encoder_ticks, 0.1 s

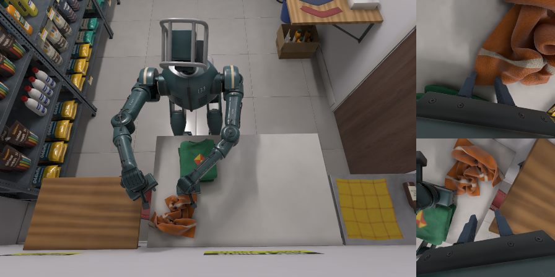R joints 110 12 -90 37 97 -106 -11, 611 -169 219, 5 0 -100, 60 -80 3, 40. L joints 92 -3 -93 43 93 -90 52, 581 -6 20, 0 1 -100, 10 -99 -1, 41. Torso joints 267. Base. Camera 781 103 1182, -40 -1 -92, 1 100 -2
3303,2188,1028,2468,3153,839,1922,40,3091,2016,994,2539,3107,1026,2638,41,267,0,0,2048

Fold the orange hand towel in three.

3303,2188,1028,2468,3153,839,1922,40,3086,2016,993,2539,3104,1030,2638,41,267,0,0,2048
